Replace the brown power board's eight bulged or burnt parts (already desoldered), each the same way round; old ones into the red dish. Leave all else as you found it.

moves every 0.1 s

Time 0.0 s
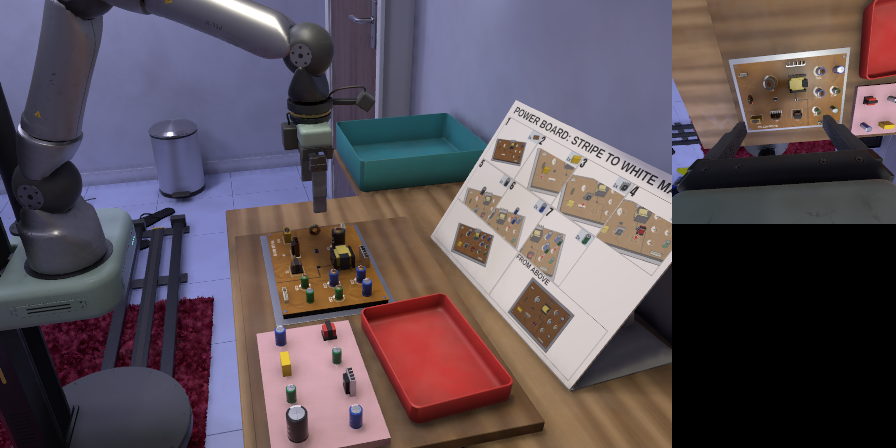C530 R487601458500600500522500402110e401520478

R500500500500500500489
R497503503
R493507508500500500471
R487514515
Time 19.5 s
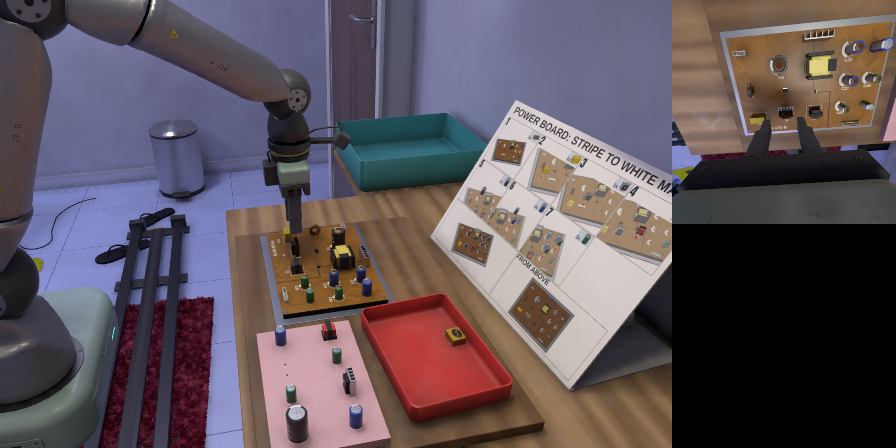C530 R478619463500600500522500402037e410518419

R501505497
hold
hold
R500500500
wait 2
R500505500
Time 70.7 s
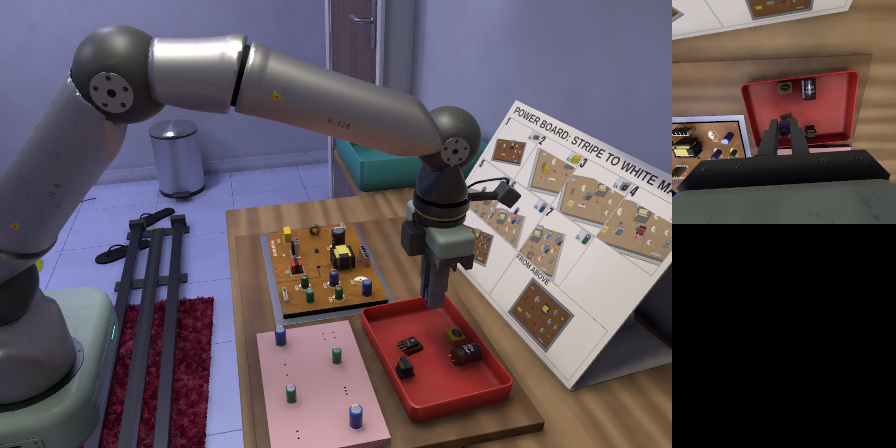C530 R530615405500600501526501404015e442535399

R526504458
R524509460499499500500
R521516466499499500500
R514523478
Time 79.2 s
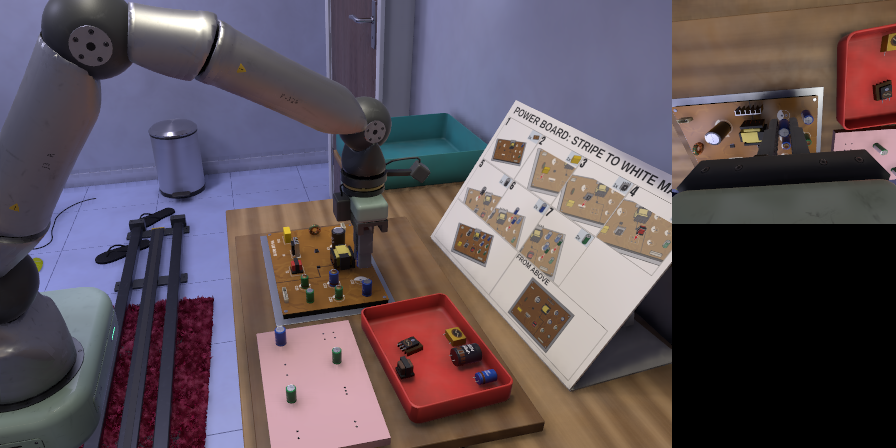C530 R507624441500600500523500403015e431527411

R500514500
R500511500
R500507500
R500504500
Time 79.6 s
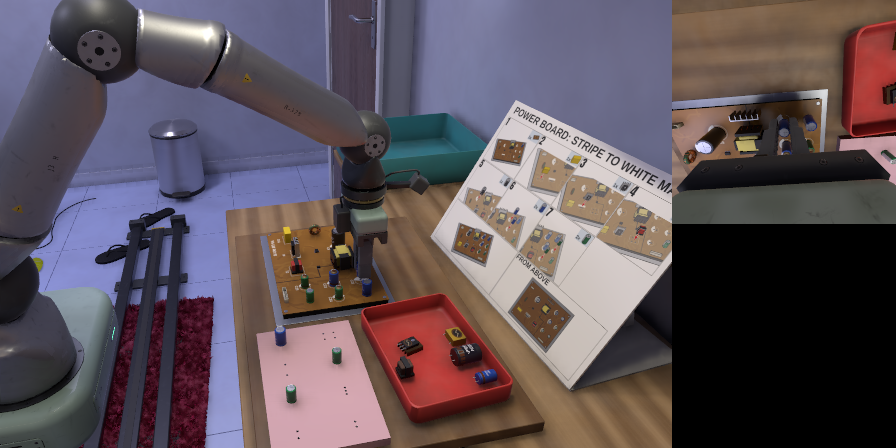C530 R507628441500600500523500403015e433528412

R500502500
hold
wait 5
R500501500
R500502499
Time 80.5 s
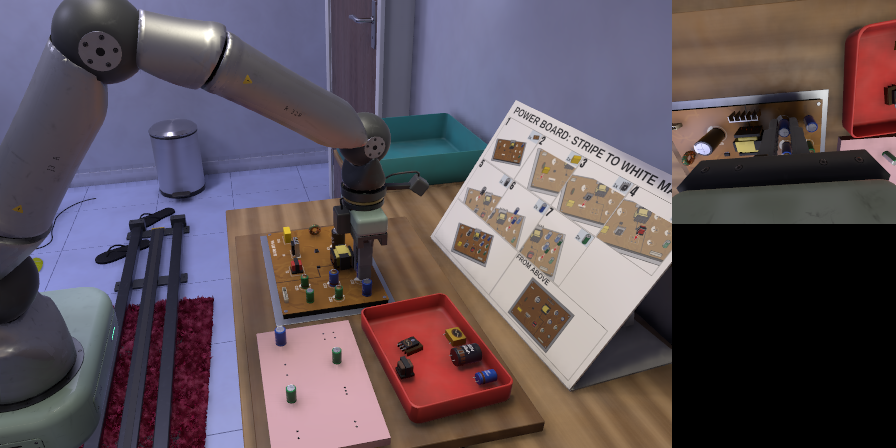C530 R507629441500600500522500403015e433528412

R500503499
R500504500
R500504500
R500504500
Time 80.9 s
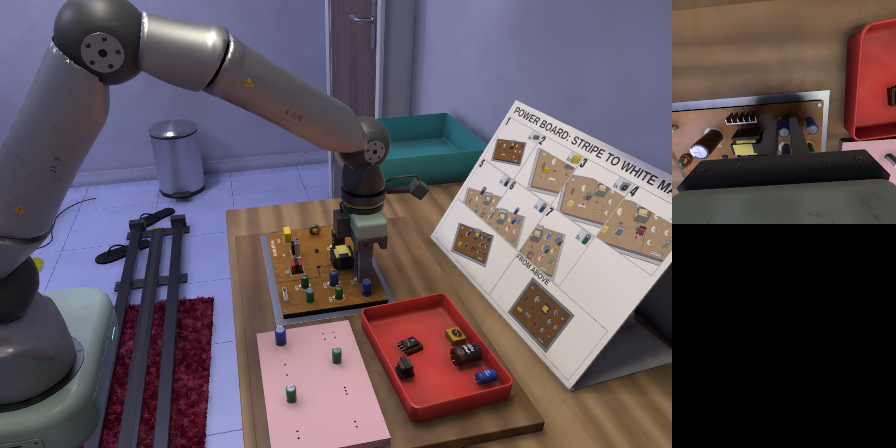C530 R507631441500600500523500403015e433529412

hold
hold
hold
R500501500500500500512
hold
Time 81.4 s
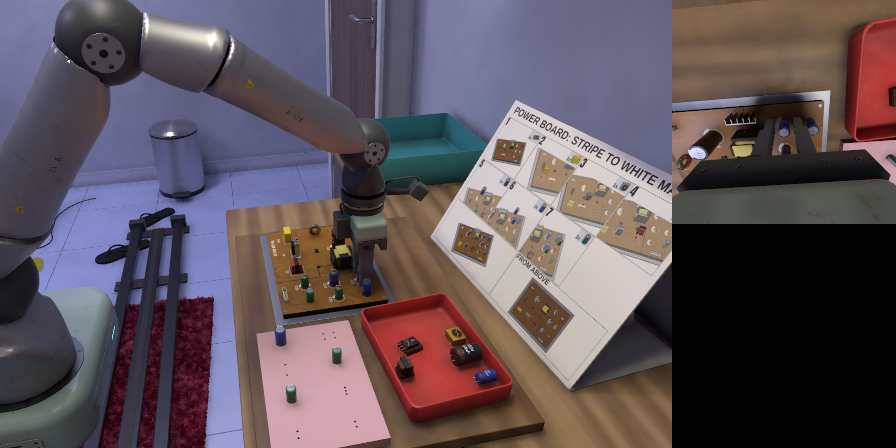C530 R507631441500600500522500403027e434529412

hold
hold
R500496500
R500489500
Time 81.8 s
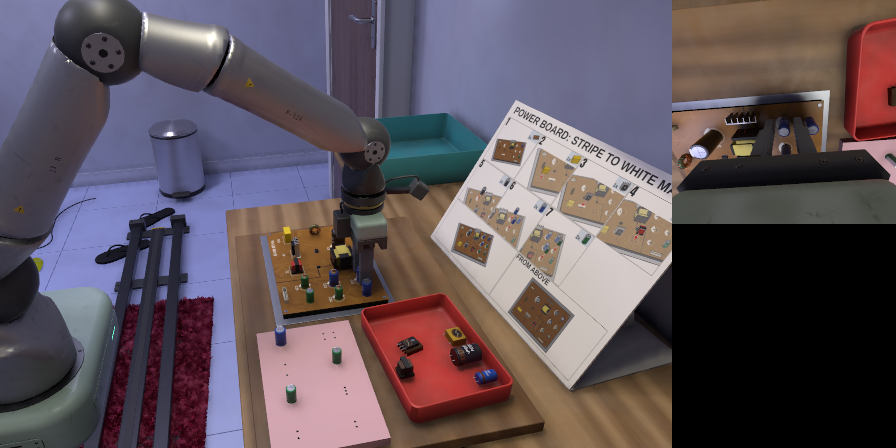C530 R507630441500600500522500403027e433529412

R498479500
R496469499
R487469497
R474481495
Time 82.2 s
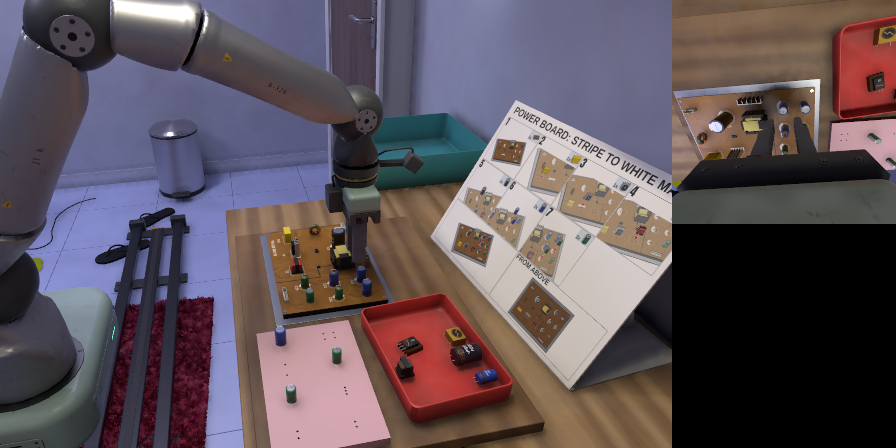C530 R503618440500600500522500403027e427524411

R472495494
R482505496
R492508498
R498505500500501500500
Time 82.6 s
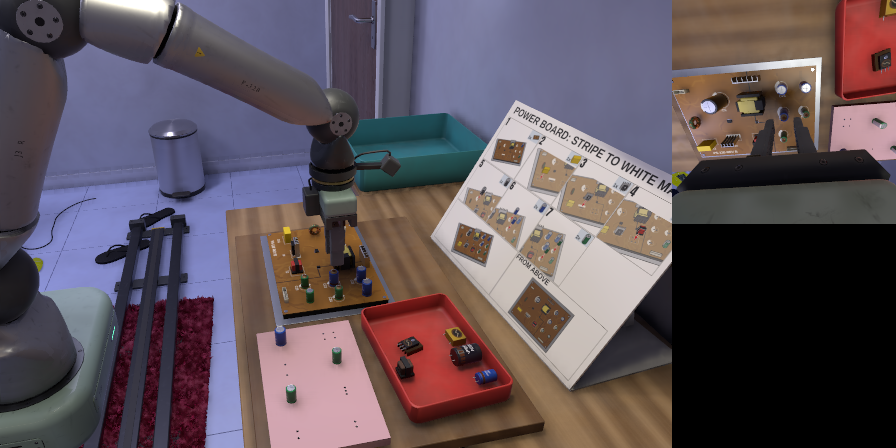C530 R496619439500600500522500403027e420521410

hold
R500500500
hold
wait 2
R500505500
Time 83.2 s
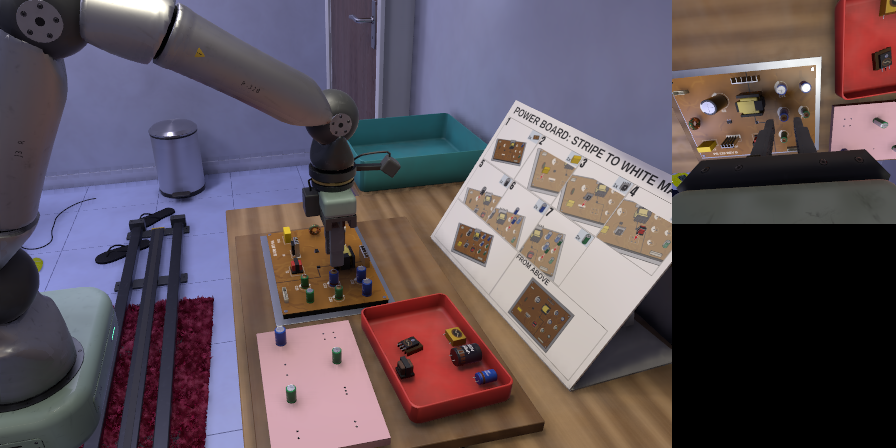C530 R496620439500600500522500402027e420521410

R499512500
R499517500
R500518500
R500517500
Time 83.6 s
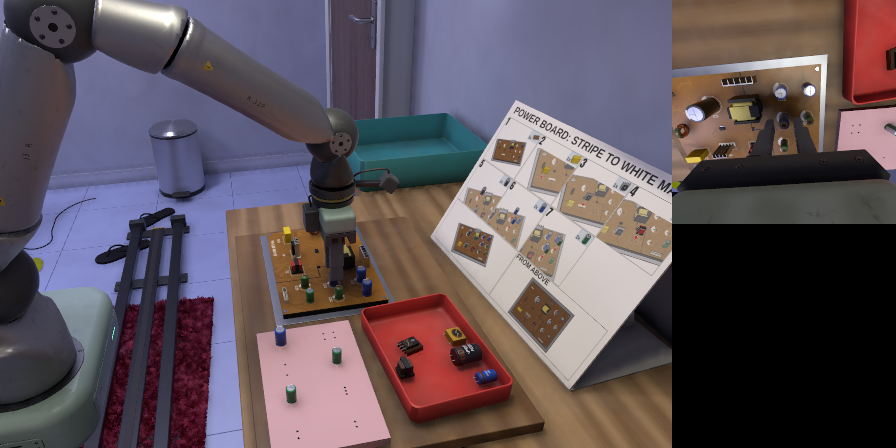C530 R496627439500600500522500402027e423522410

R500513500
R500509500
R500506500
hold
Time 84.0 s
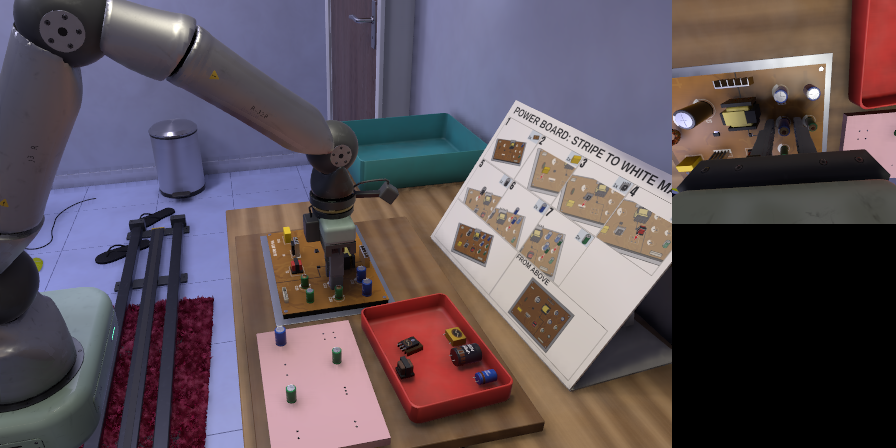C530 R496631439500600500522500402027e425523411

hold
R500500500501500500486
hold
hold
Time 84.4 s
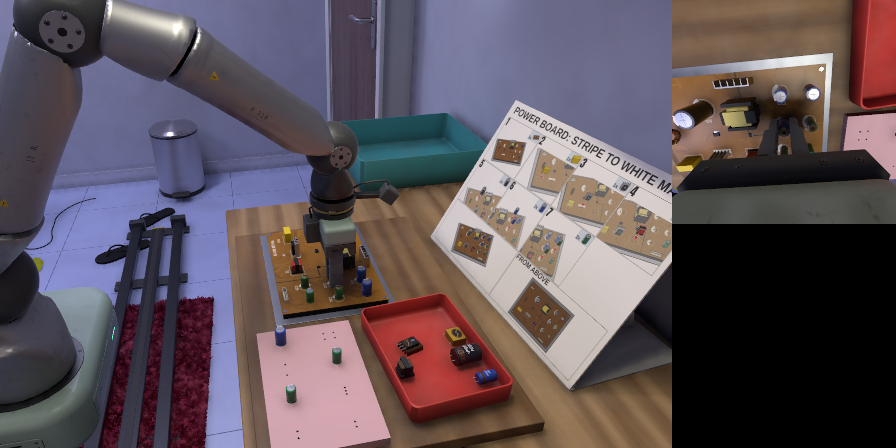C530 R496631439500600501522500402015e425523410

hold
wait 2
R500493500
R500484499
R500473499
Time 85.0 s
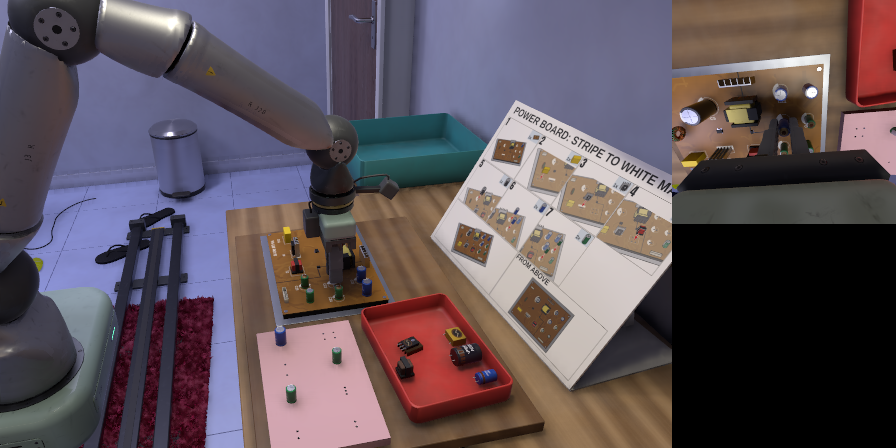C530 R496629439500600501522500402015e423522410

R502467496
R509470483499499500500
R516479470
R521490461500499501500
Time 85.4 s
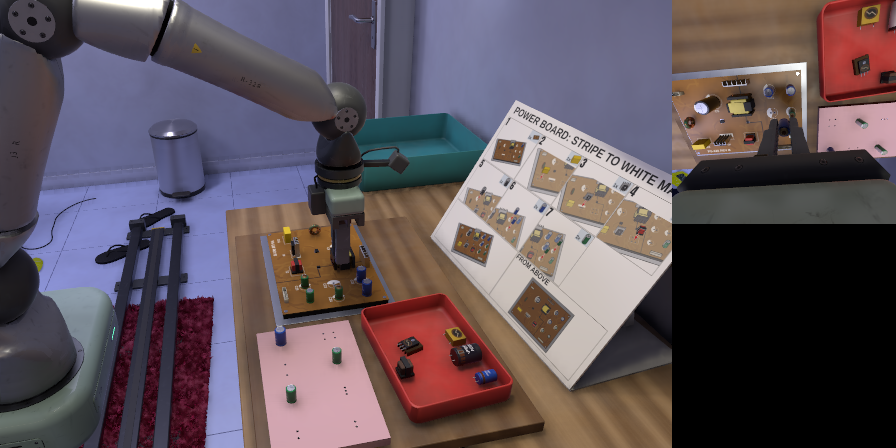C530 R500615431500600500523500403015e419520408

R523498456500498501500e514507483
R524503455500498500500
R523503455500498500500
R524503455500498500500
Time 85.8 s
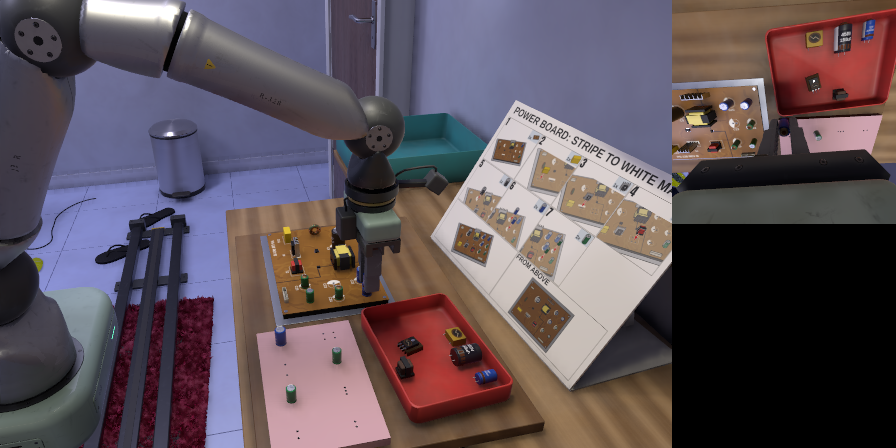C530 R510615411499600500526500403015e426524401

R524503455
R523503455500498499500
R523503455
R522509459500499500500
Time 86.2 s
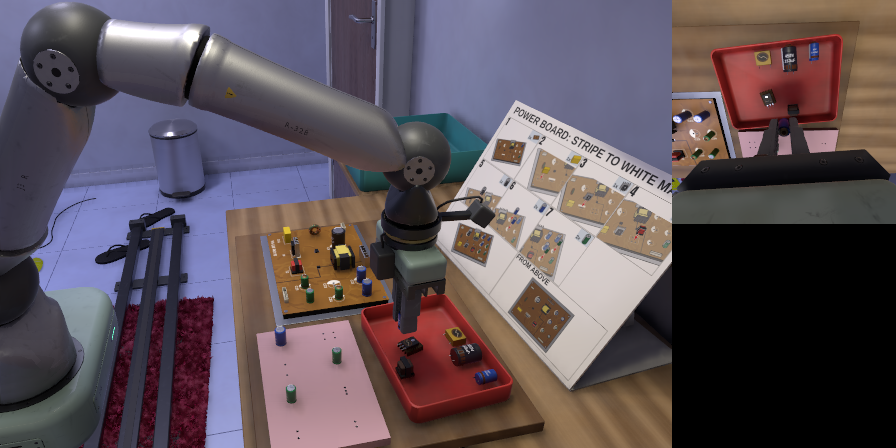C530 R521616391500600500528500404015e434530393

R519516466500499500500
R512524477
R505528489499499500500
R502524497
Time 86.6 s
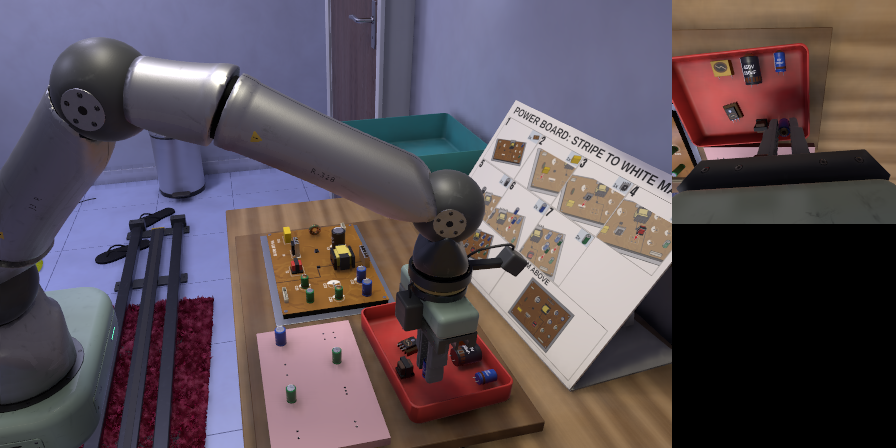C530 R526626380499600500530500404015e442537388

R501517499
R500510500
R500506501
hold
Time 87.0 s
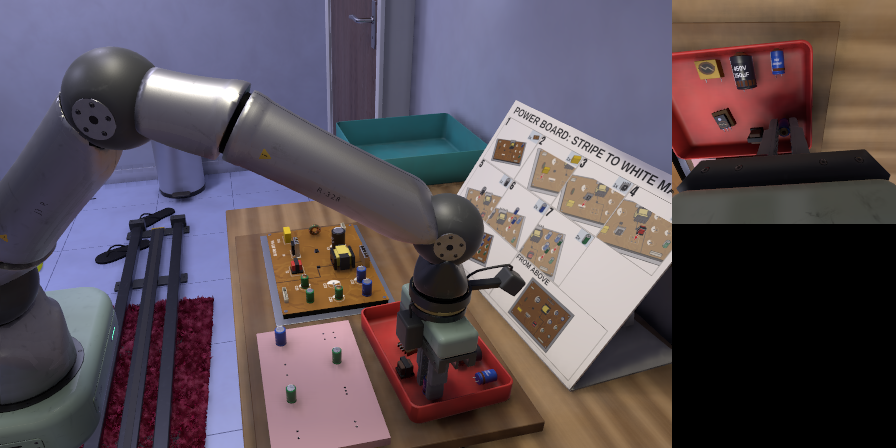C530 R527631380499600500530500405015e443539388

hold
hold
R500500500500500499512
hold
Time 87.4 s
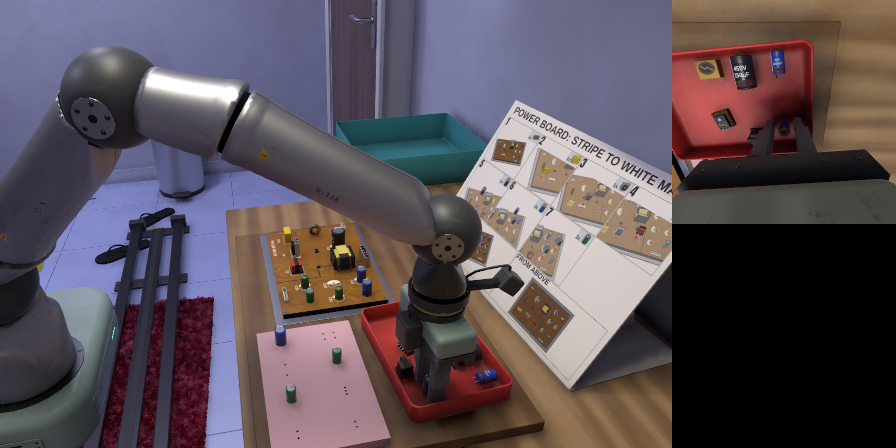C530 R527632380500600500530500405027e443538388

hold
hold
R500496500
R500490500
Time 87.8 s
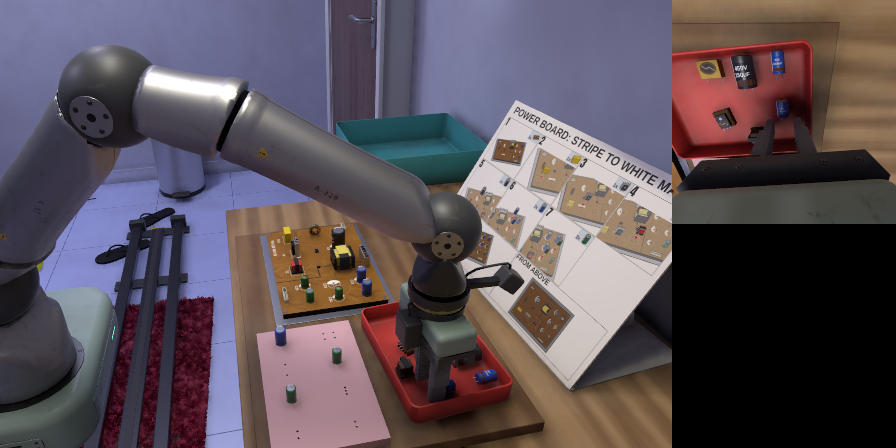C530 R527630380500600500530500405027e443538388

R499480500
R498469500
R490467505500501500500
R476473512
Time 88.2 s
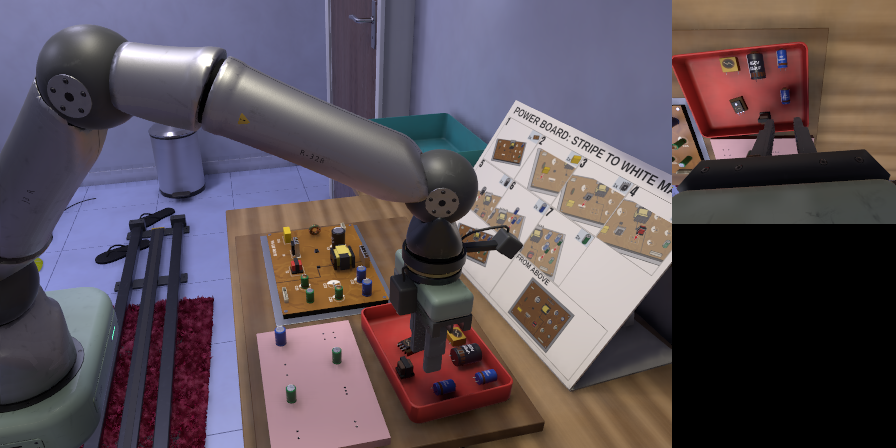C530 R523618382500600500529500404027e438534389

R464483517500502501500
R458493520
R455499521500502500500
R453499522500502500500
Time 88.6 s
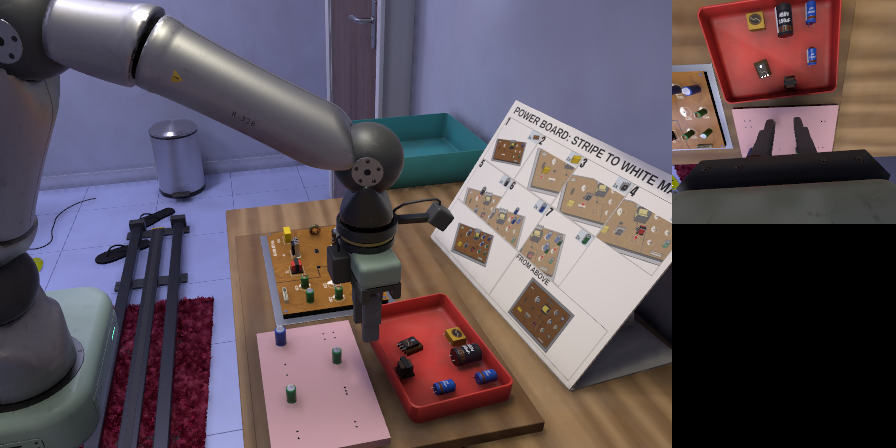C530 R504615391501600500526499403027e422522395

R454500522501502501500
R455500522501502501500
R457501520500502501500
R460503519500502500500
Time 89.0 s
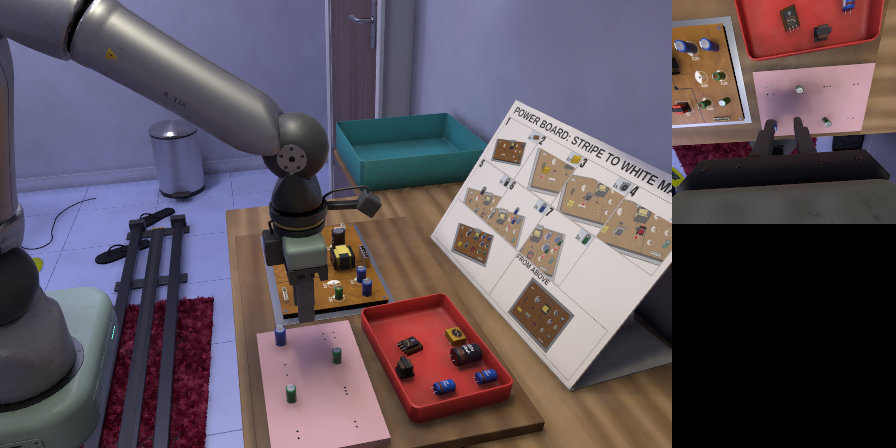C530 R484615400500600500523500403027e405515401

R470508514500502500500
R483511508500501501500
R494510503
R498506501
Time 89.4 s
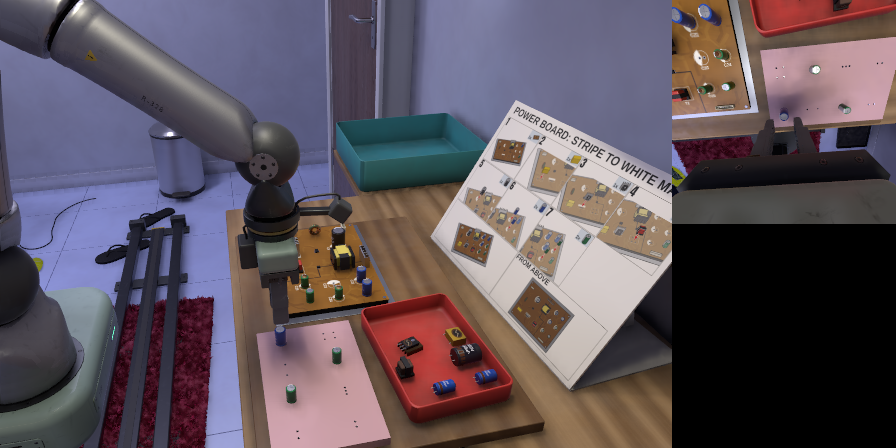C530 R477619403500600500522500402027e400514403

R500503500
hold
hold
hold
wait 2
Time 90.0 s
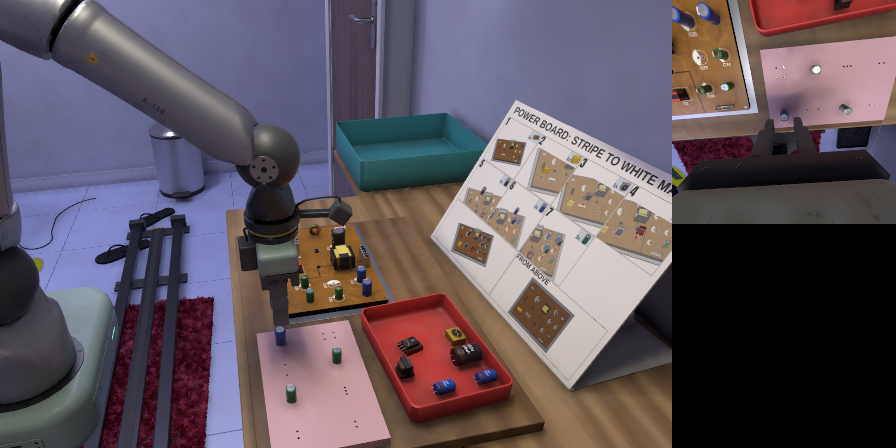C530 R477620403500600500522500402027e400514403

R500505500
R500511500
R500516500
R500519500
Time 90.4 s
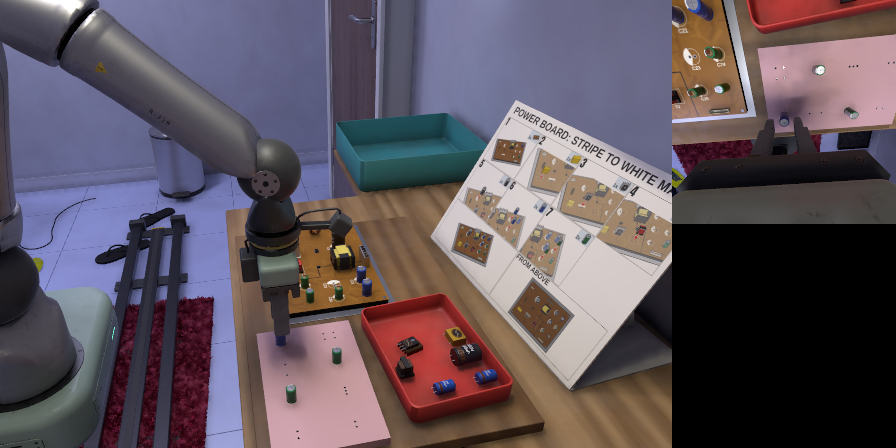C530 R477625403500600500522500402027e403514402

R500517500
R500514500
R500509500
R500505500
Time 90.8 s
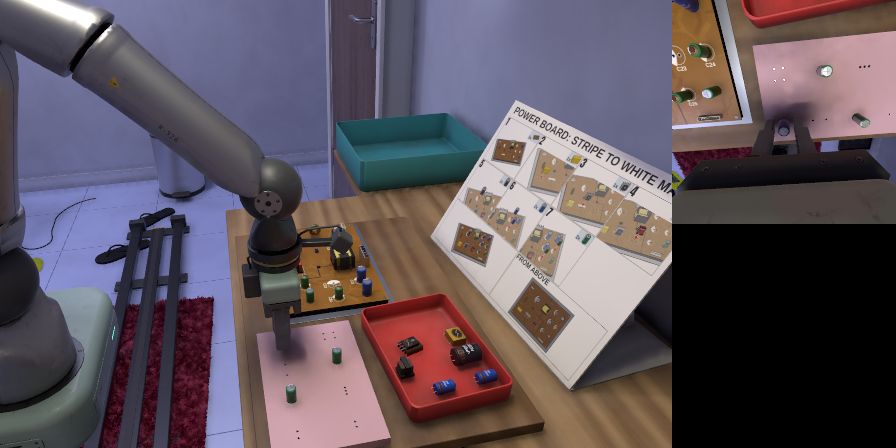C530 R477630403500600500522500402027e407516401

hold
R500501500
R500500500500499500486
hold
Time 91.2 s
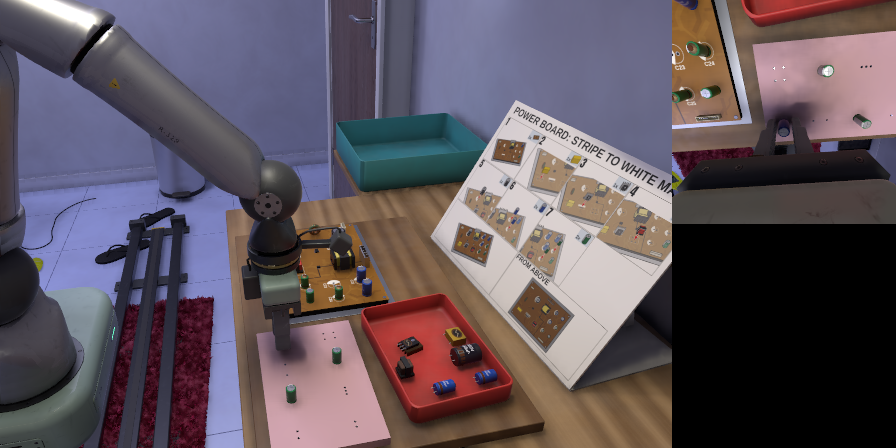C530 R477631403500600500522500403022e407516401

hold
hold
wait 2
R500494500
R500485500
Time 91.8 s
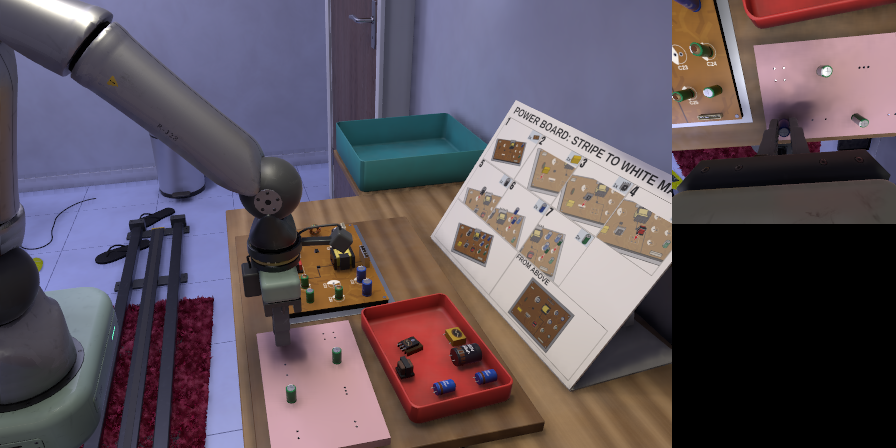C530 R477629403500600500523500403015e406515401

R500475501
R502468504
R508468514
R514475527
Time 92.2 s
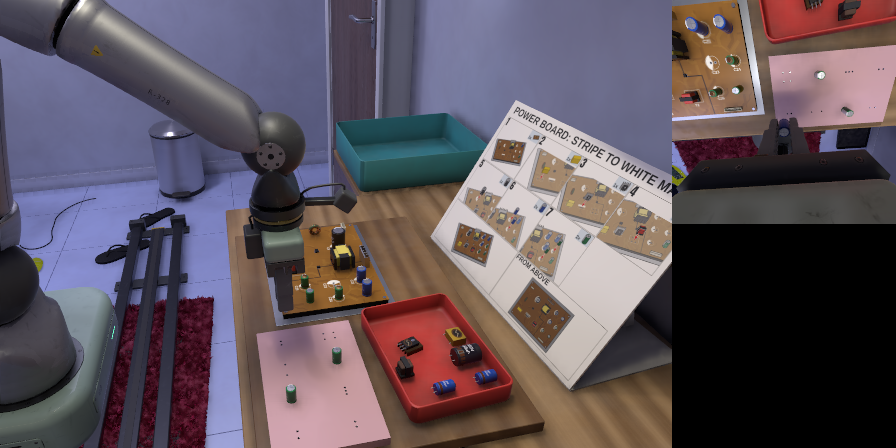C530 R480616408500600500523500403015e400514403

R519487537
R522497542
R524501544e526508502
R523501543
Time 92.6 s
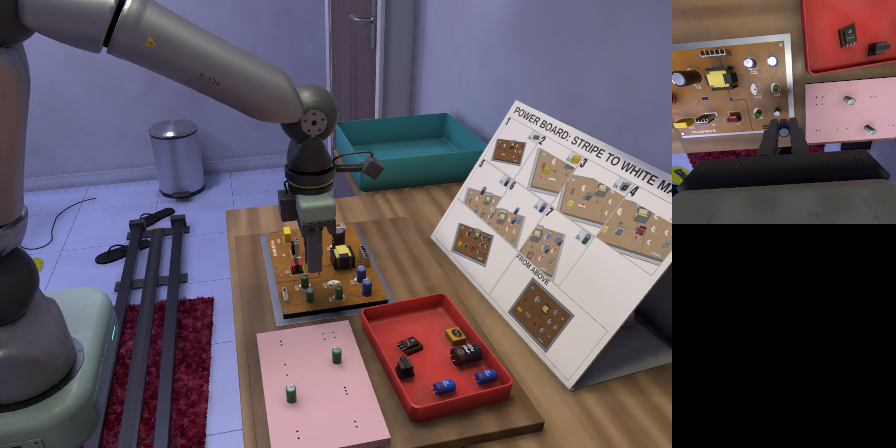C530 R490614426499600500523500403015e409516405

R520505538
R517510533
R511513520500501499500
R504513508
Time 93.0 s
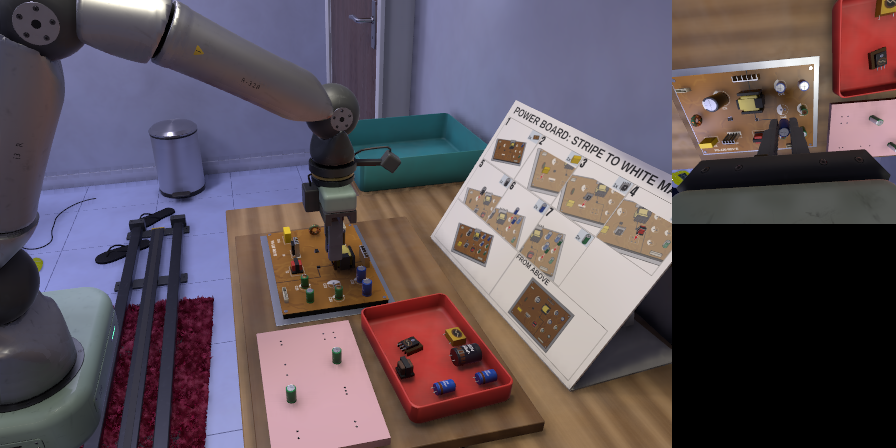C530 R496618438500600499522500402015e420521408

R501508502
hold
hold
hold
hold
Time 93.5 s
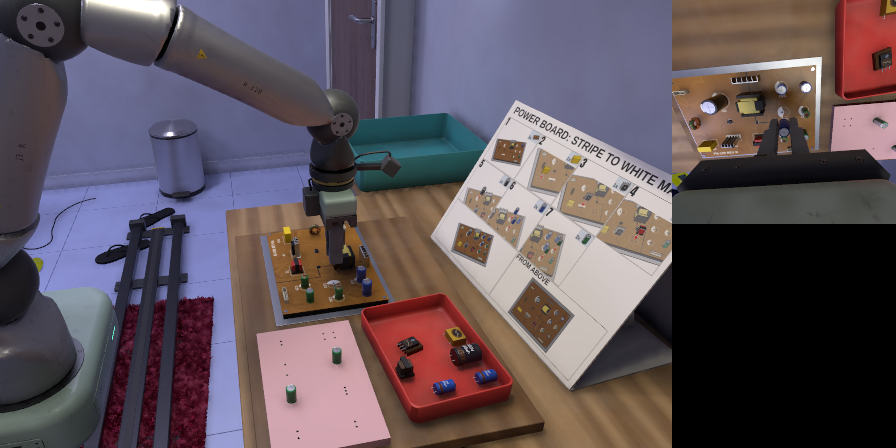C530 R496620439500600500522500402015e421521408

R500504499
R500509500501499500500
R500514500
R500515500
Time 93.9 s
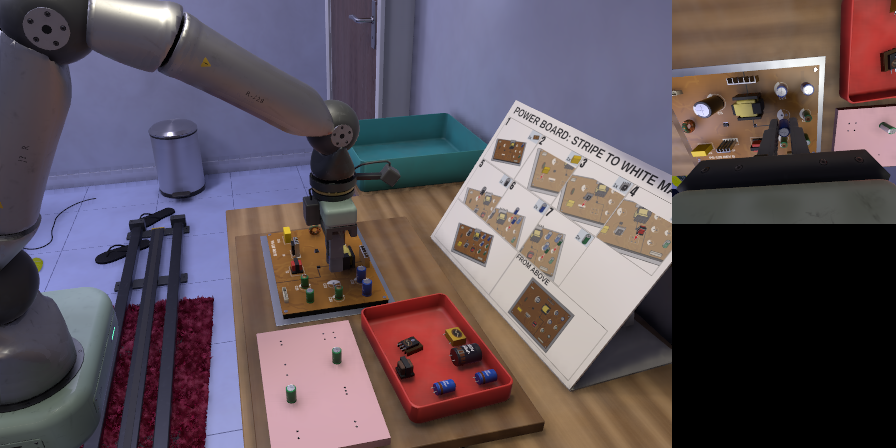C530 R496624439500600501523501403015e422522408

R500514500
R500511500
R500507500
R500504500
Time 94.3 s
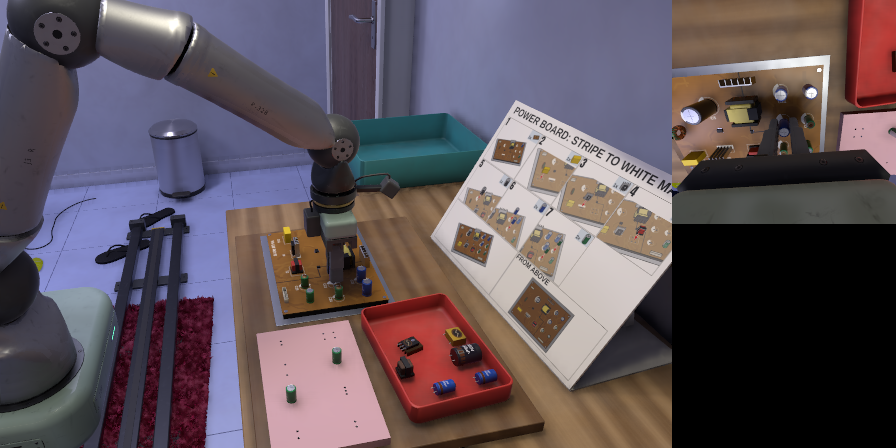C530 R496628438500600501523501403015e424523408

hold
hold
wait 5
R499501500
R499503501
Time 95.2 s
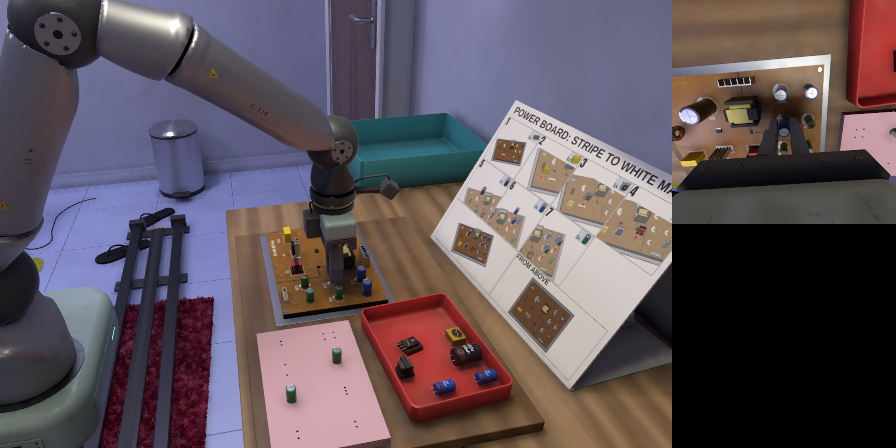C530 R496629439500600501523501403015e424523408

R500504501
R500504500
R500504500
R500504500
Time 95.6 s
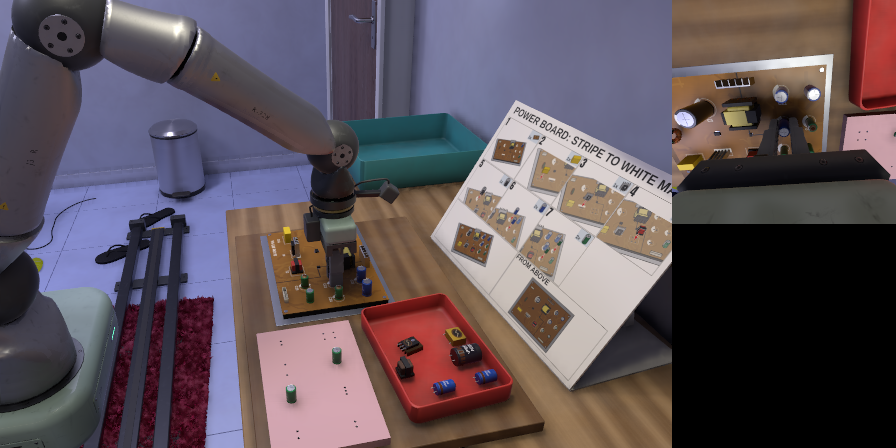C530 R496631439500600500523500403015e425524408

hold
hold
R499501500499500500512
hold
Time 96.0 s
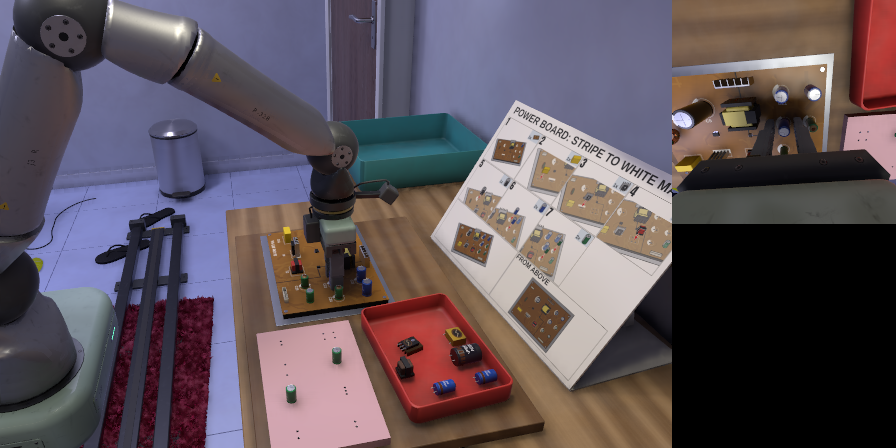C530 R496631439500600500523500403027e425524409

R500499500500500500500
R501493500
R500486500
R500475498
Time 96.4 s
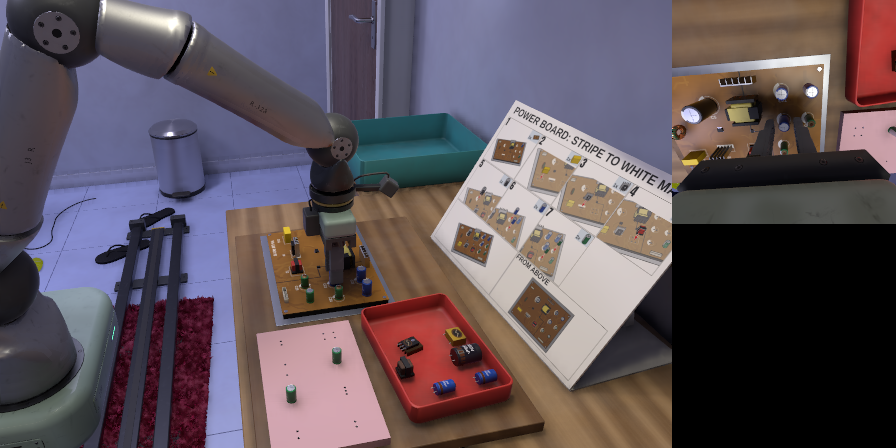C530 R496627439500600500523500403027e424523409

R501468495500500500497
R504474485
R506486475
R505499479500501500500
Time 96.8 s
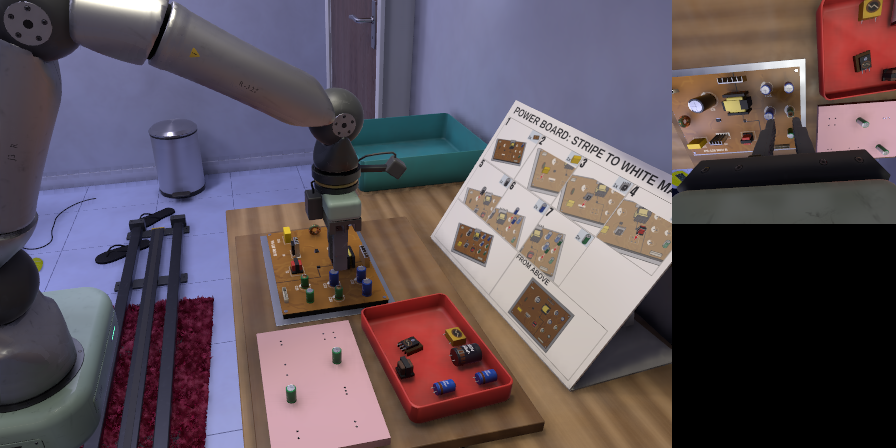C530 R498617431500600500522500403024e419520406

R502508489
R501508496
hold
hold
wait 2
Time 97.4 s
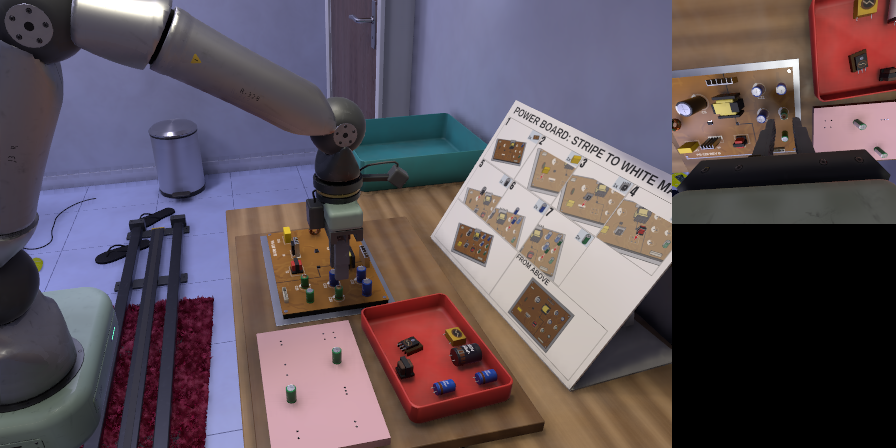C530 R498620429500600500522500402024e420521406

R500505500
R500511500
R500517500
R500519500
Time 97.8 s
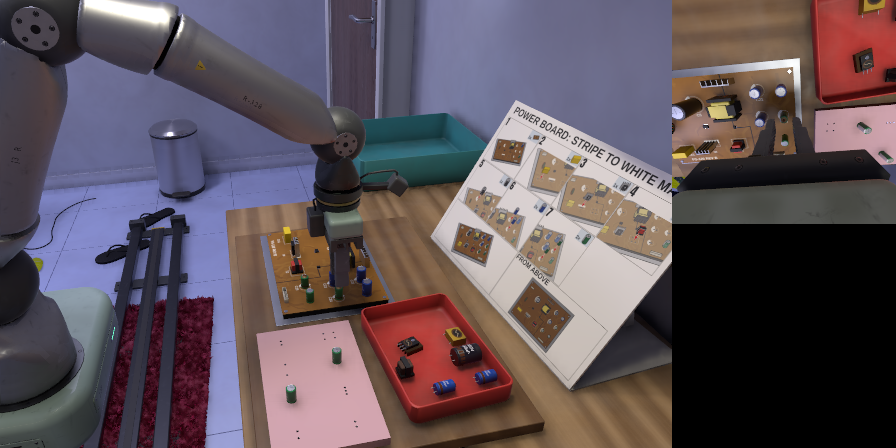C530 R498624429500600500522500402024e422522406

R499517500
R500513501
R500509501
R500506500
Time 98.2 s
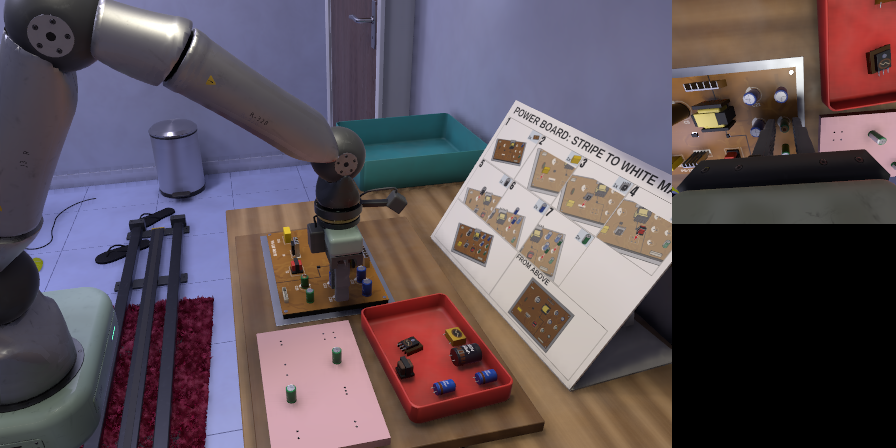C530 R498630429500600500522500402024e425523406

hold
hold
R500500500500500500487
hold
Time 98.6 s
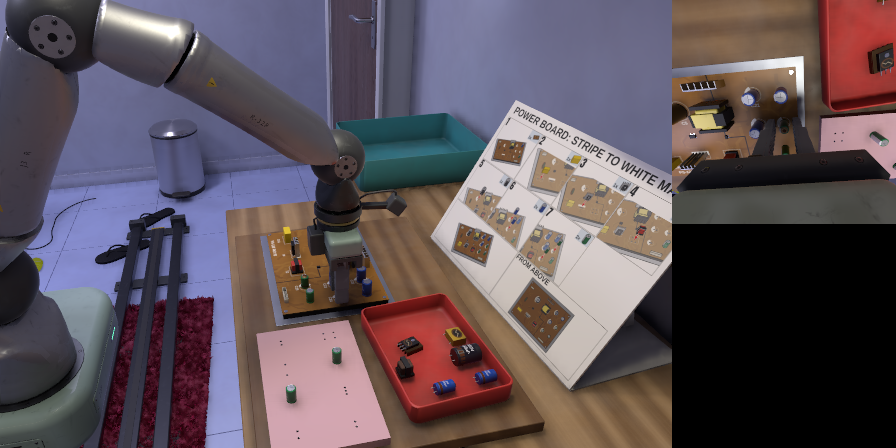C530 R498631429500600500522500402024e425523406

hold
hold
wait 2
R500494500
R500486500
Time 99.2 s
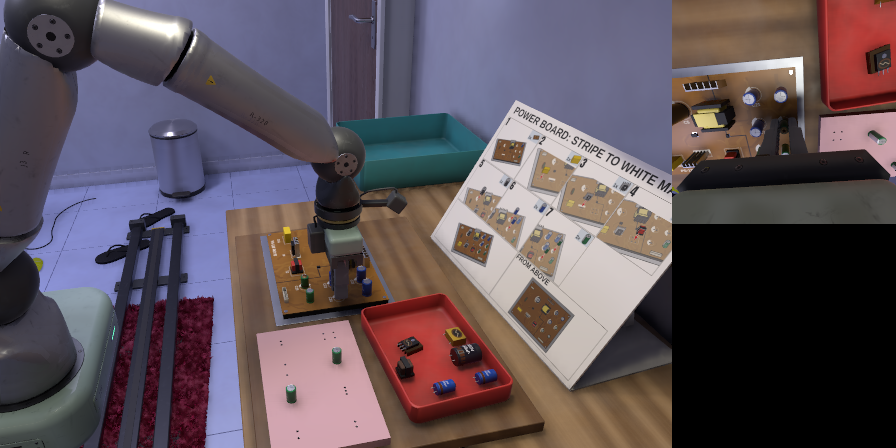C530 R498629429500600500522500402012e425523406

R500476500
R503469499
R514469494500499500500
R526476490500498501500
